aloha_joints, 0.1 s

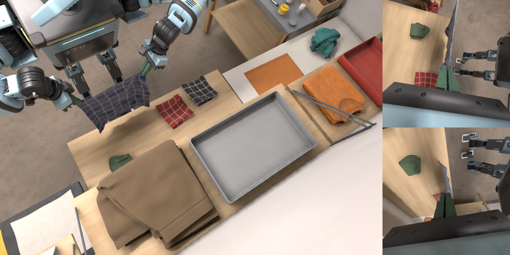R joints 129 50 -77 122 115 -85 163, 386 -139 1110, 0 34 -94, -100 -5 -2, 2. L joints 144 57 -99 125 -56 66 155, 385 140 1101, 0 -50 -86, -100 0 0, 2. Torso joints 421. Base. Camera 918 -84 1988, -25 27 -93, 53 84 10
[2.516, 0.997, -1.733, 2.178, -0.974, 1.153, 2.698, 0.02, 2.251, 0.874, -1.346, 2.135, 2.011, -1.490, 2.847, 0.02, 0.421, 0.000, 0.000, 0.000]

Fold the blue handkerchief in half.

[2.535, 0.973, -1.731, 2.166, -0.971, 1.190, 2.713, 0.00, 2.243, 0.884, -1.354, 2.145, 2.012, -1.479, 2.903, 0.00, 0.421, 0.000, 0.000, 0.000]
